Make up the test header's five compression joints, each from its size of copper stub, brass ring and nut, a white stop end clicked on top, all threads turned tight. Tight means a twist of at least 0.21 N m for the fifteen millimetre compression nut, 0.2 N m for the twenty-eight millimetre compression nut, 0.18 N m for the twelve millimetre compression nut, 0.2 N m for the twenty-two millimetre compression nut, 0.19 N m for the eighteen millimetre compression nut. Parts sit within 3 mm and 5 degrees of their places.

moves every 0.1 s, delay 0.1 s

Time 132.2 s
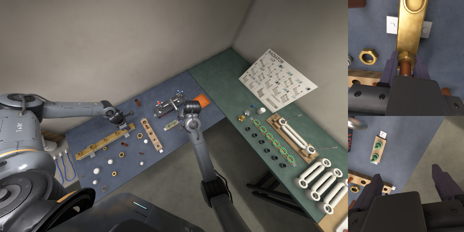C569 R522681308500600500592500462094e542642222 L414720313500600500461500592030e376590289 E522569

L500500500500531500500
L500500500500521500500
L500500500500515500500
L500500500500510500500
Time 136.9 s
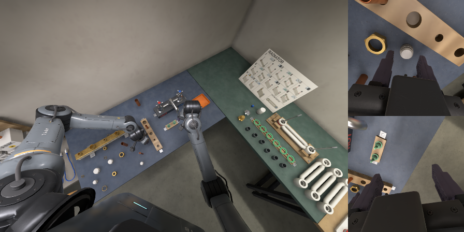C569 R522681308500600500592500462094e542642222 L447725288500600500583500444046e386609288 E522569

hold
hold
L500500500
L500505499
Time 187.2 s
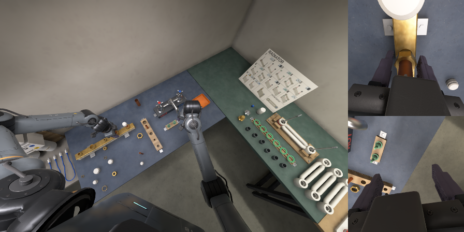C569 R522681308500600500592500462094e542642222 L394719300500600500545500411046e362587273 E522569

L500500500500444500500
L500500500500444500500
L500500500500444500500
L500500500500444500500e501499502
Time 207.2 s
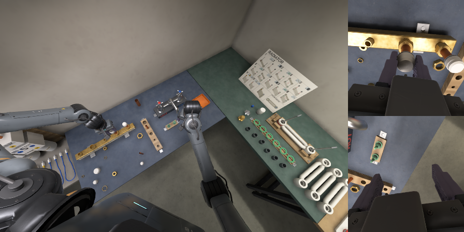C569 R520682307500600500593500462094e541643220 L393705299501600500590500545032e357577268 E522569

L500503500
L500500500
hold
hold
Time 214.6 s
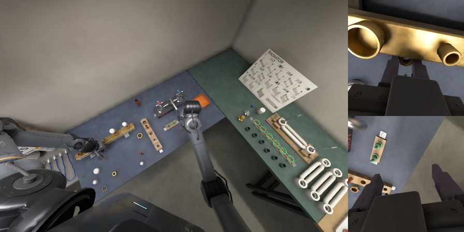C569 R520682307500600500593500462094e541643220 L371732271500600500585500553027e358587267 E522569

L506473498
L515489494
L529510489
L539525485
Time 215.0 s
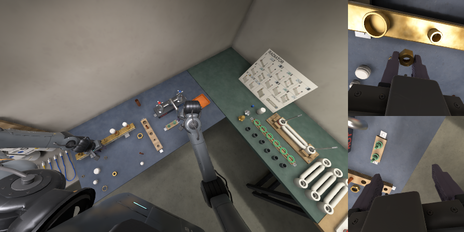C569 R520682307500600500593500462094e541643220 L374721270500600500585500553027e355578264 E522569

L541529484
L535526487
L523519491
L514511494e509514506
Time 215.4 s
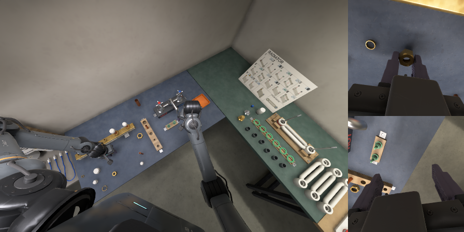C569 R520682306500600500593500462094e541643220 L390732264500600500585500553027e360592268 E522569

L506505498
hold
hold
hold
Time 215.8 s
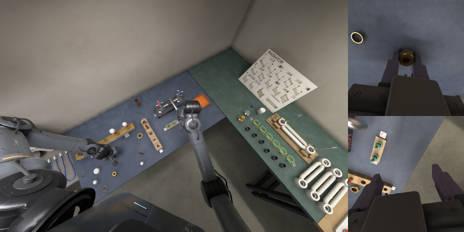C569 R520682307500600500593500462094e541643220 L394735262500600500585500553027e363596270 E522569

hold
L500501500
L500503500
L500503500
L500502500
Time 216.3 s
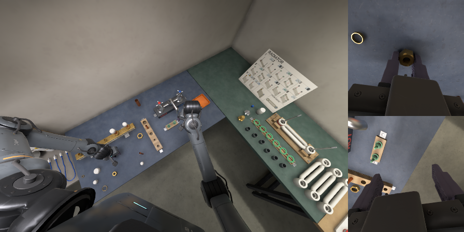C569 R520682307500600500593500462094e541643220 L394736262500600500585500553027e363596270 E522569

hold
L500501499
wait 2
L500501499500500500510
hold
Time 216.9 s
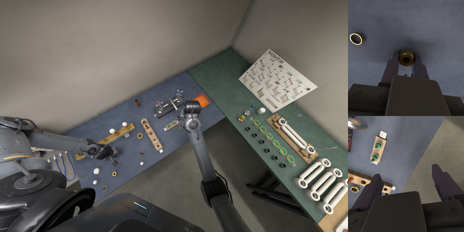C569 R520682307500600500593500462094e541643220 L394737262500600500585500553027e363597270 E522569

hold
hold
L500496501
L500488501
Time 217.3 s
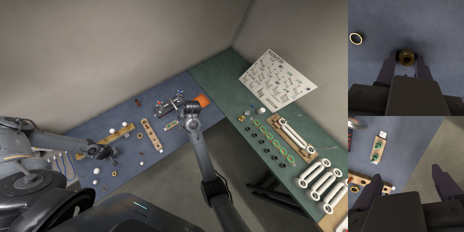C569 R520682307500600500593500462094e541643220 L394737262500600500585500553037e363597270 E522569

L503479500501501500491
L508469500501504500500
L520466501500510500500
L535471502500517500500
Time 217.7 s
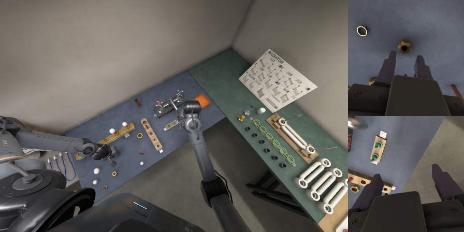C569 R520682306500600500593500462094e541643220 L397726262500600501587500549037e360590268 E522569

L547476501500522500500
L553477501499524500500
L554480501499525500500e518516520
L553486501500526500500e525522525
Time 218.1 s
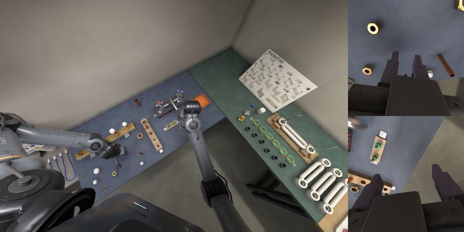C569 R520682306500600500593500462094e541643220 L417715263500600500598500518028e361590271 E522569

L549492501500524500500
L541497501500519500500
L530499501500514500500
L519501500500509500500
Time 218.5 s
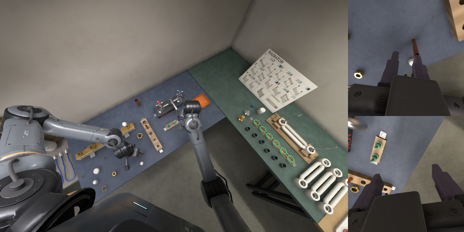C569 R522681308500600500592500462094e542642222 L438711265501600500599499484028e373599283 E522569

L510501500500505500500
hold
hold
L500500500
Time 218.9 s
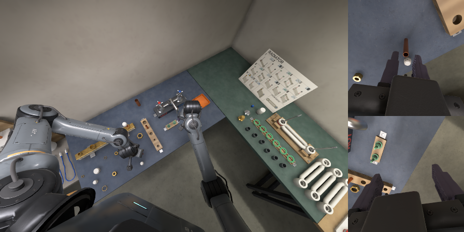C569 R522681308500600500592500462094e542642222 L442711265500600500597500478028e378602285 E522569

hold
L500504500
L500510501
L500516500
L500521500
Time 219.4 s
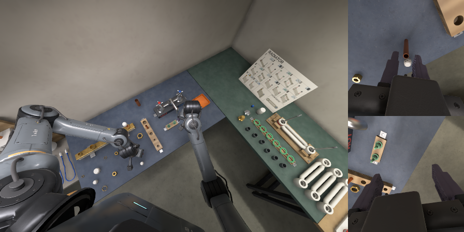C569 R522681308500600500592500462094e542642222 L442713265500600500598500478028e379603285 E522569

L499521500
L500515500
L500509499
hold
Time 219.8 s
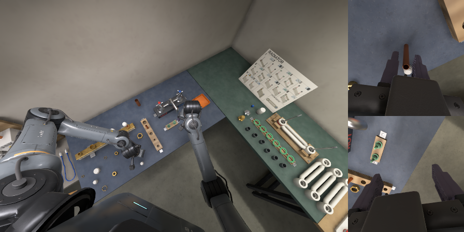C569 R522681308500600500592500462094e542642222 L442721265500600500598500478028e381607285 E522569

hold
hold
L500500501500500500472
hold
hold
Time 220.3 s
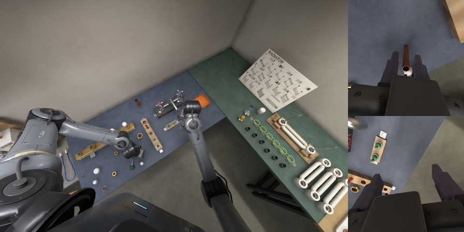C569 R522681308500600500592500462094e542642222 L442722265500600500598500478028e381607284 E522569

hold
hold
hold
hold
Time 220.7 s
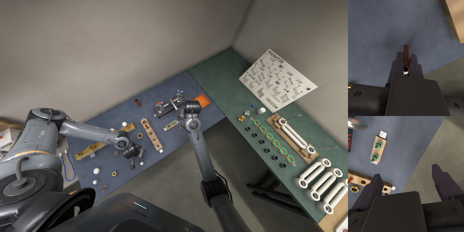C569 R522681308500600500592500462094e542642222 L442722265500600500598500478011e381607284 E522569

hold
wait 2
L499492500
L497484501500499500500e495490502
L485483505500495501500e486482499
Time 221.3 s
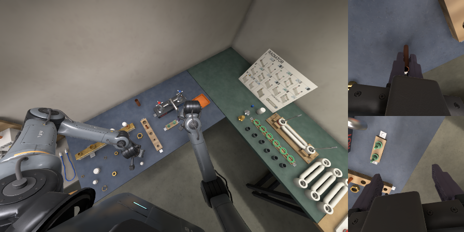C569 R522681308500600500592500462094e542642222 L442720265501600500598499478011e380607284 E522569

L472485510500491500500e476475491
L457485514500486500500
L448484517500483500500
L444484519500482500500
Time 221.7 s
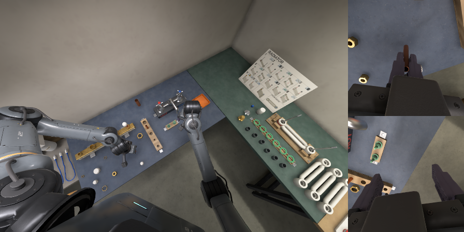C569 R522681308500600500592500462094e542642222 L428713270500600500600500495011e371596281 E522569

L444484520500481500500
L444484520500481500500
L444484519500481500500
L444486519500481500500
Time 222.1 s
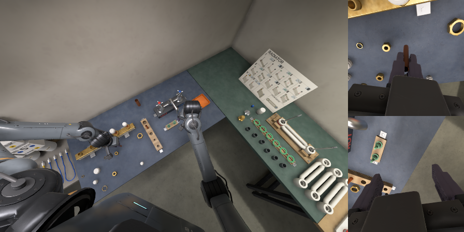C569 R522681308500600500592500462094e542642222 L403706278500600500597500523011e358578269 E522569

L446488518500482500500
L453493516500485500500
L462498513500488500500
L475501509500491501500
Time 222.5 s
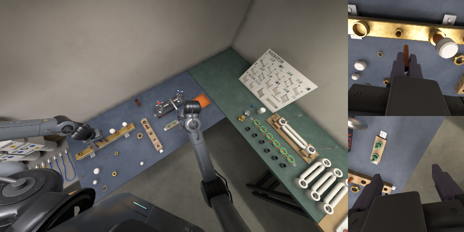C569 R522681308500600500592500462094e542642222 L381701286500600500588500547011e353567261 E522569

L485501505500494501500
L493501502
hold
L500500500
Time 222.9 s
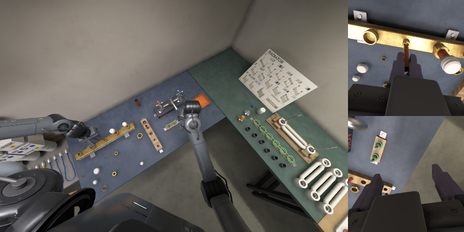C569 R522681308500600500592500462094e542642222 L375702288500600500585500553011e353566260 E522569

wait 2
L500502500
L500505501
L500506500
L500505500
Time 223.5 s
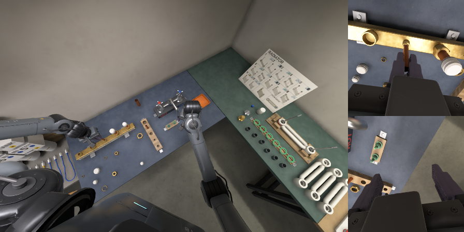C569 R522681308500600500592500462094e542642222 L375703288500600500585500553011e353567261 E522569

L500504500
L500503500
L500504500
L500505500
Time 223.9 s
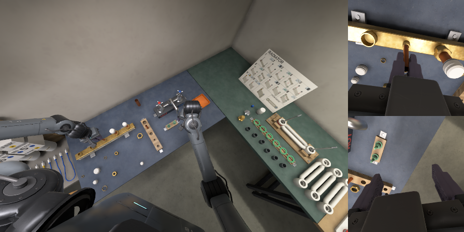C569 R522681308500600500592500462094e542642222 L375705288500600500585500553011e353568262 E522569

L500505500
L500505500
L500505500
L500505500
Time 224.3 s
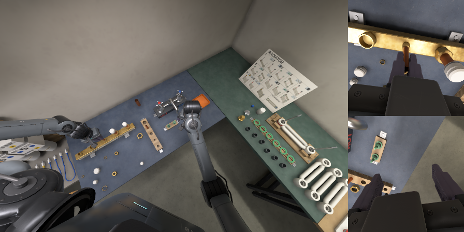C569 R522681308500600500592500462094e542642222 L375707288500600500585500553011e354569263 E522569

L500504500
L500503500
L500503500
L500503500
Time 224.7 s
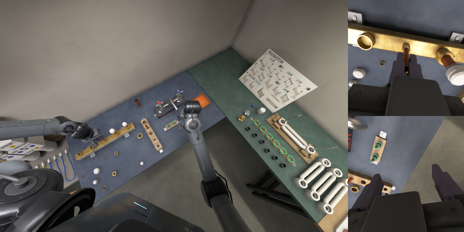C569 R522681308500600500592500462094e542642222 L375709288500600500585500553011e354571264 E522569

L500500500
hold
hold
hold
hold
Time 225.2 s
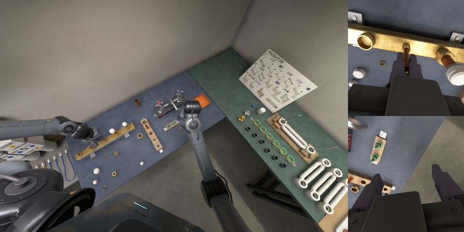C569 R522681308500600500592500462094e542642222 L375709288500600500585500553011e354571264 E522569

hold
L500500500500500500510
hold
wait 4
L500498500
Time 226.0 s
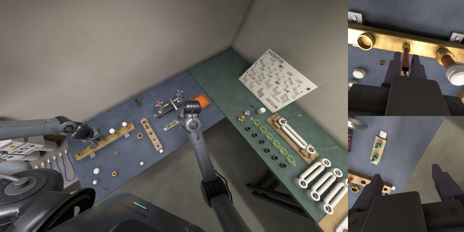C569 R522681308500600500592500462094e542642222 L375709288500600500585500553021e354571264 E522569

L500490500
L500482500500500500511
L498476497
L495475491
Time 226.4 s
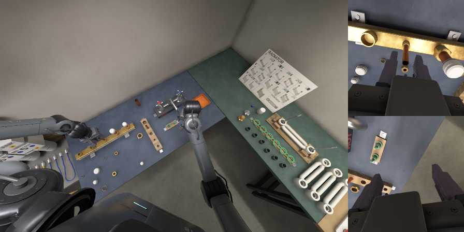C569 R522681308500600500592500462094e542642222 L375703288500600500585500553032e353568262 E522569

L487482478
L480492464
L475504454
L473515450
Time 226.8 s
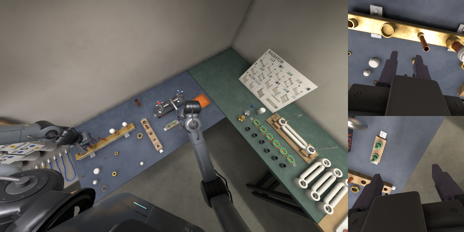C569 R522681308500600500592500462094e542642222 L368697276500600500585500553032e351558255 E522569

L472524451
L473530452
L474533453
L474533454
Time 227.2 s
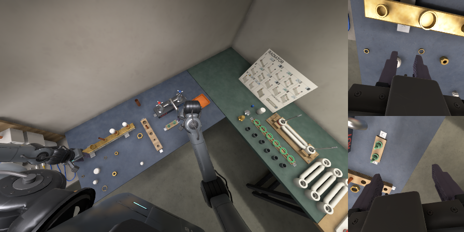C569 R522681308500600500592500462094e542642222 L356709255500600500585500553032e351561256 E522569

L475532455
L476531457
L480527462e506543497
L484522469
